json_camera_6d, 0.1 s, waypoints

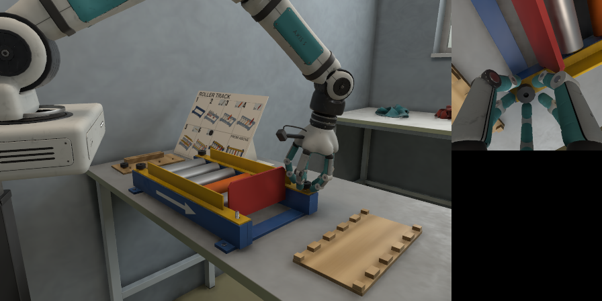R 204 79 834, -17 92 35, 62 -17 76, 40, tips 0 -28 147, 26 -8 146, 16 22 147, -16 23 147, -26 -8 147. Base. Camera 378, -2 -97 -26
{"arm": {"position": [0.204, 0.079, 0.834], "rotation": [-0.763, -0.344, 0.547, 0.624, -0.171, 0.763], "gripper": 0.040, "thumb": [0.000, -0.028, 0.147], "index": [0.026, -0.008, 0.146], "middle": [0.016, 0.022, 0.147], "ring": [-0.016, 0.023, 0.147], "little": [-0.026, -0.008, 0.147]}, "base": [0.000, 0.000, 0.000]}

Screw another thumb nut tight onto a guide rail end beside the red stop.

{"arm": {"position": [0.204, 0.080, 0.834], "rotation": [-0.986, -0.163, -0.031, 0.028, -0.347, 0.937], "gripper": 0.041, "thumb": [0.000, -0.029, 0.147], "index": [0.026, -0.008, 0.147], "middle": [0.016, 0.023, 0.147], "ring": [-0.016, 0.022, 0.147], "little": [-0.027, -0.008, 0.147]}, "base": [0.000, 0.000, 0.000]}
